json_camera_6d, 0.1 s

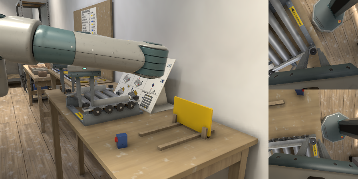R -204 58 900, 0 97 24, -96 7 -28, 38. L -352 0 1132, -1 97 24, -98 4 -20, 38. Base. Camera 375, 1 -97 -24
{"right": {"position": [-0.204, 0.058, 0.900], "rotation": [0.284, 0.229, -0.931, -0.959, 0.069, -0.275], "gripper": 0.038}, "left": {"position": [-0.352, 0.000, 1.132], "rotation": [0.206, 0.241, -0.948, -0.978, 0.042, -0.202], "gripper": 0.038}, "base": [0.000, 0.000, 0.000]}

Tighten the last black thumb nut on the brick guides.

{"right": {"position": [-0.204, 0.058, 0.900], "rotation": [0.284, 0.230, -0.931, -0.959, 0.069, -0.276], "gripper": 0.038}, "left": {"position": [-0.352, 0.000, 1.132], "rotation": [0.206, 0.241, -0.948, -0.978, 0.042, -0.202], "gripper": 0.038}, "base": [0.000, 0.000, 0.000]}
